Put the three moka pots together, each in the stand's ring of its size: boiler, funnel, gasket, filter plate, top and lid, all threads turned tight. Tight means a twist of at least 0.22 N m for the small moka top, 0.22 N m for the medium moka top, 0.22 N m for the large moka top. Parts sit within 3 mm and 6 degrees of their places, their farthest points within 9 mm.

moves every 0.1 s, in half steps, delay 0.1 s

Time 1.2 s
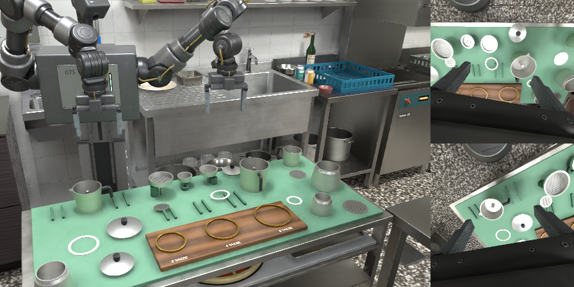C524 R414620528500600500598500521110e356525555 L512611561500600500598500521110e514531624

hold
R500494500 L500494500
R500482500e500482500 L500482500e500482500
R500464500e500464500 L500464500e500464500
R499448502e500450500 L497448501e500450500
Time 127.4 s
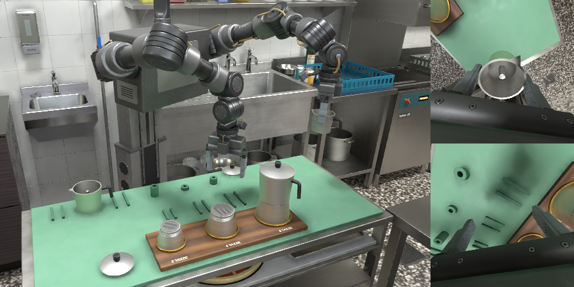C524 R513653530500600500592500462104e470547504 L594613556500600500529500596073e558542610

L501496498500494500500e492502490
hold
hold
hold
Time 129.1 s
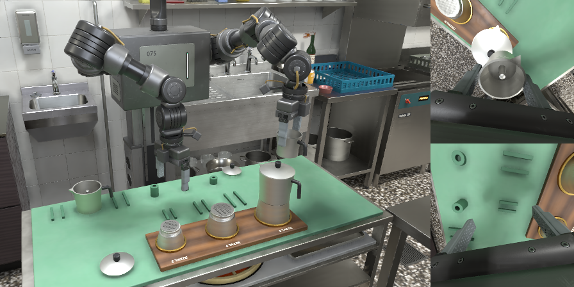C524 R464653510500600500568500427104e410547505 L548612501500600500564500577073e533543561

R502500501 B500500417
B500500419
B500500425
B500500428
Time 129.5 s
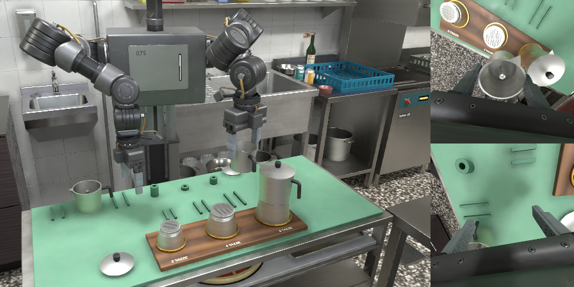C524 R434653509500600500549500413104e381547515 L514612480500600500580500560073e514543542

B500500435
B500500443
L503498502 B500500454
R503498502 B500500463
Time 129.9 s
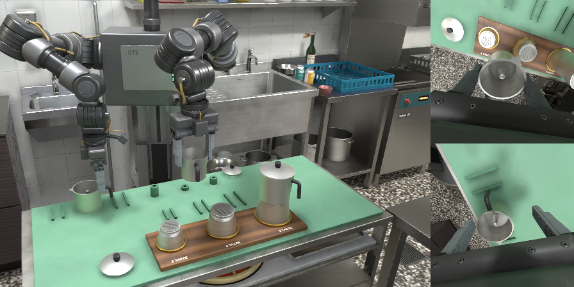C524 R411653512500600500532500405104e361547528 L484612469500600500589500545073e497543531

R504498500 B500500473
L504500500 B500500483
R504500500500498500500 L504500500
hold
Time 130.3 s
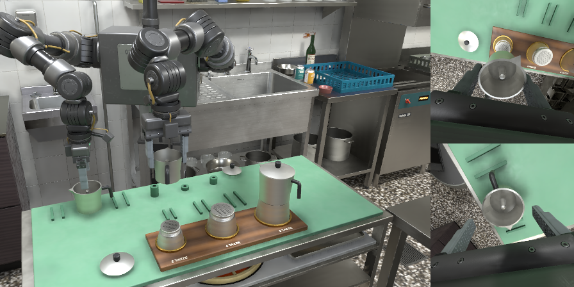C524 R403653515500600500526500403104e355547532 L473612467500600500592500538073e492542528

hold
hold
hold
hold
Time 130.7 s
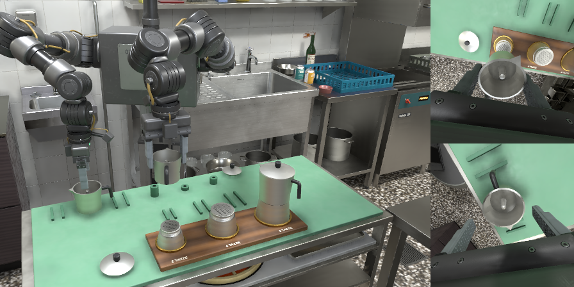C524 R404653515500600500527500404104e356548532 L474612467500600500592500538073e492542528

L499512502500498500500
L502528501500494500500
L503552502500492500500
L506570501500492500500
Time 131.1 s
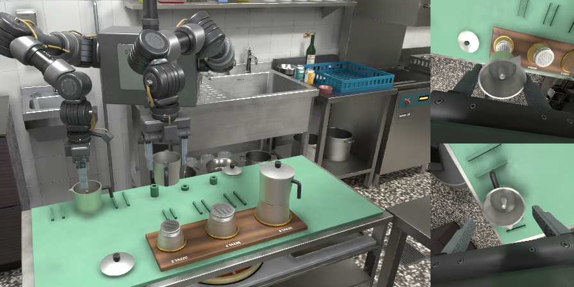C524 R403653515500600500527500404104e356548532 L474616467500600500591500541073e494545527

L505586503500494500500
L503590502500494500500
L501590503500494500500
L501588503500492500500
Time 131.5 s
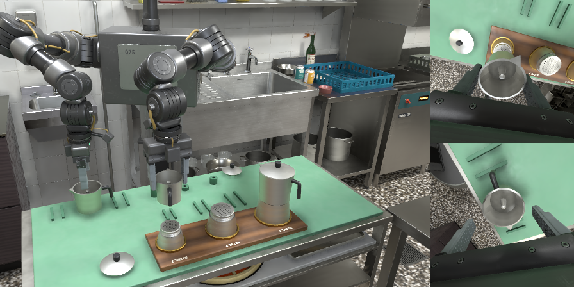C524 R404653515500600500527500404104e356548532 L475632467500600500589500545073e500555523

L501582503500492500500
L502572501500492500500
L500554500498494499500
L500534500498494499500
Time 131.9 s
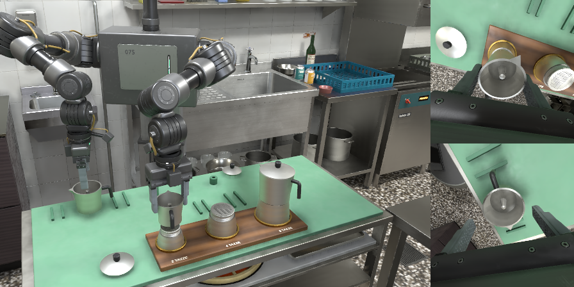C524 R403653515500600500527500404104e356548532 L475648467500600501587500549073e501565522

L499516502
L499508502
L500508500
L500512500500506500500
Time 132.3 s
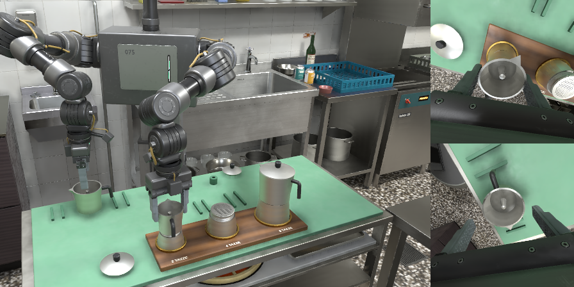C524 R403653515500600500527500404104e356547532 L475652468501600500586500551073e501566521

L500512500500546500500
L500512500502590501500
L500512500502618501500
L500512500501626498500e497494501
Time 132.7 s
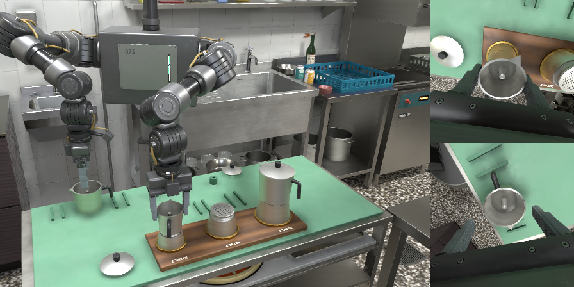C524 R403652515500600500527500404104e356548532 L475652468500600500599500516073e501565522

L500512500501626498500e496502500
L500510500501626498500e496504500
L500510500501626498500e500502500
L500510500501626498500e498508499
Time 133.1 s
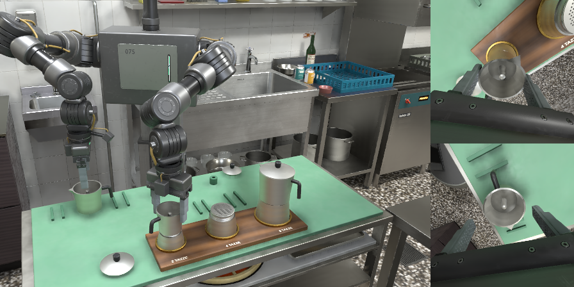C524 R403653515500600500527500404104e356548532 L475652468500600500579500438073e501564522

L500510500501626498500e498508499
L500510500500626500500e500502500
L500510500500626500500e500502500
L500510500500626500500e496506500
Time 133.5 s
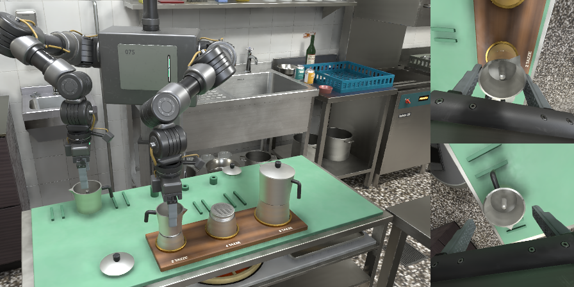C524 R403653515500600500527500404104e356548532 L475652467500600500507500400073e501564522

L500510500501624498500e498506499
L500510500500624500500e503504499
L500510500500626500500e500504500
L500510500500628500500e503504499
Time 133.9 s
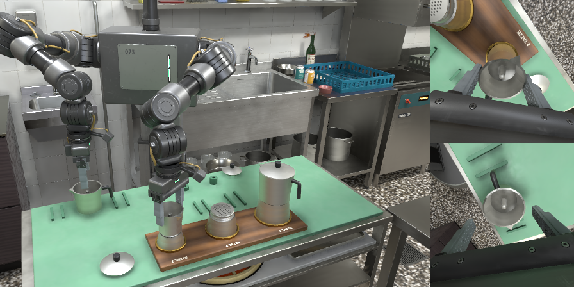C524 R403653515500600500527500404104e356548532 L475652467500600500432500427073e501564522

L500510500500628500500e503504499
L500510500500626500500e503506499
L500510500500626500500e496508500
L500510500500626500500e496508500
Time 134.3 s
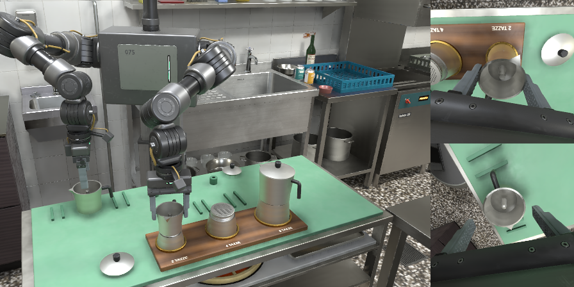C524 R403653515500600500527500404104e356548532 L475652467500600500400500502073e501564522

L502510501500626500500e503506499
L502510501500626500500e503506499
L502510501501628498500e498506499
L502510501501624498500e496504500
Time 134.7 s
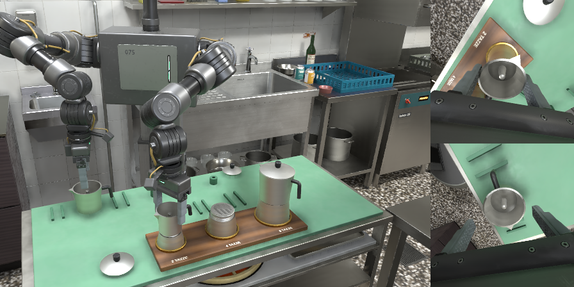C524 R403652515500600500527500404104e356547532 L475652467500600500435500576073e501564522

L502510501501626498500e496506500
L502510501500626500500e500502500
L500510500500626500500
L500510500500620500500
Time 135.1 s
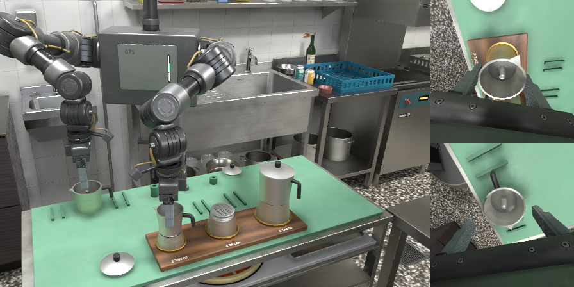C524 R403652515500600500527500404104e356547532 L475653468500600500511500599073e501563522

L502504501500582500500
L502500501500538500517
hold
L501500498
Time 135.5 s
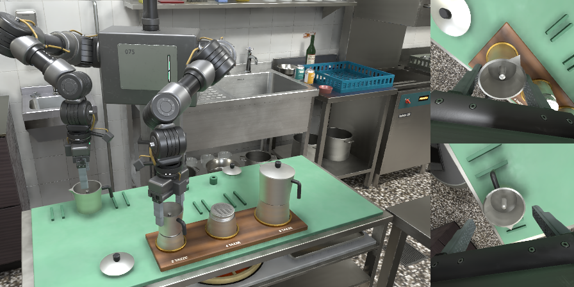C524 R403653515500600500527500404104e356548532 L475653468500600500555500584078e501560522

hold
L499494502500496500500
L500468500500484500500
L500446500500472500500
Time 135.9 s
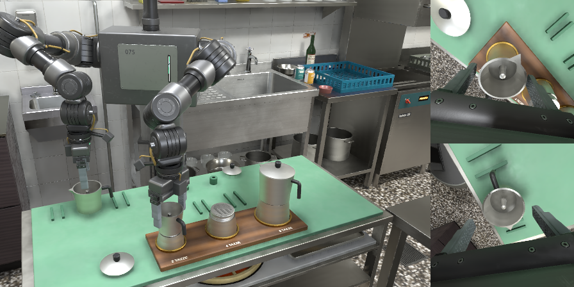C524 R403653515500600500527500404104e356547532 L475652468500600500553500585090e501560522

L500452500500476500500
L499478502501488498500
hold
hold
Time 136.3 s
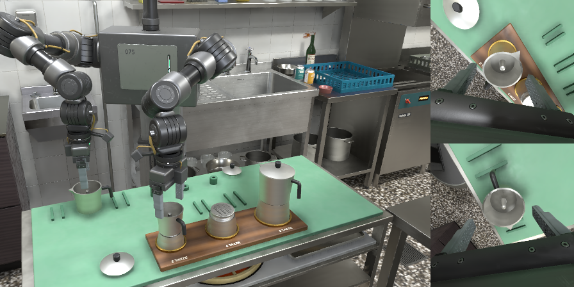C524 R403652515500600500527500404104e356547532 L475645468500600500542500591090e500556523

hold
L502500501500456500471
L502500501499414502500
L502500501500386500500
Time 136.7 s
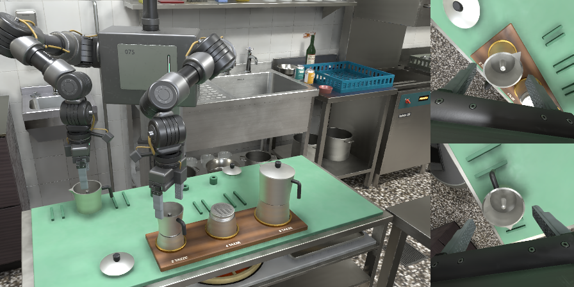C524 R403653515500600500527500404104e356547532 L475645467500600500526500596089e501558523

L500500500500384500500
L500500500500384500500
L500500500498384499500e504514498
L500500500500384500500e500502500
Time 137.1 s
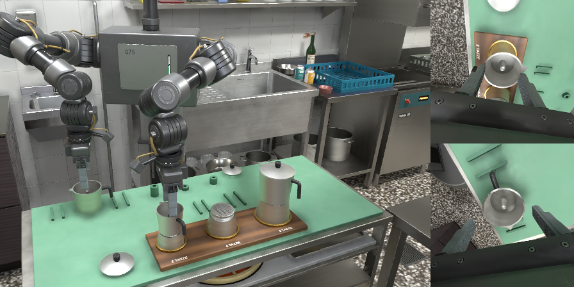C524 R403653515500600500527500404104e356547532 L475645467500600500451500587061e502562522

L499500502500384500500
L500498500500384500500e500500500
L500500500500384500500e502494501
L500500500500386500500
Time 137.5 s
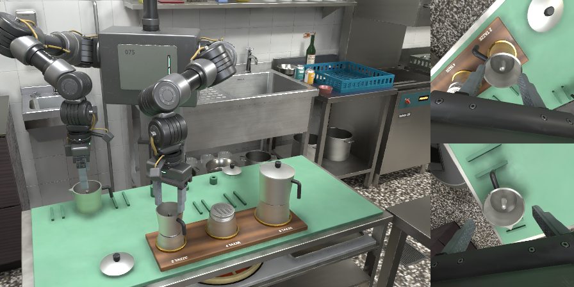C524 R403653515500600500527500404104e356547532 L475645467500600500404500528061e501562522

L499500502500384500500e500500500
L499500502500384500500e500500500
L500498500500382500500e497494501
L502500501500384500500
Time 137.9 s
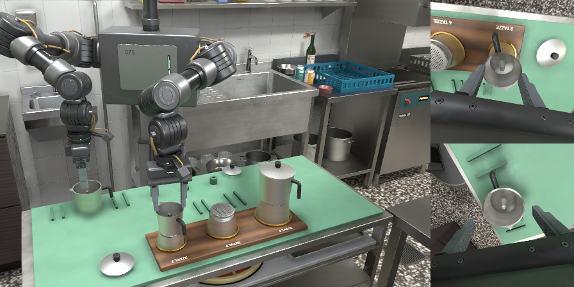C524 R403653515500600500527500404104e356548532 L475645467500600500412500453061e502562522

L502500501500384500500e500500500
L502502501500384500500e500500500
L500498500500384500500e497496501
L500498500500384500500e500500500
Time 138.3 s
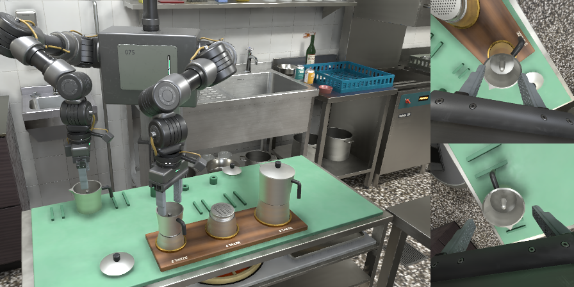C524 R403653515500600500527500404104e356548532 L475645467500600500470500405061e502562522

L499500502500382500500e500500500
L499500502500384500500e500500500
L500500500500384500500e500502500
L500500500500382500500e500502500
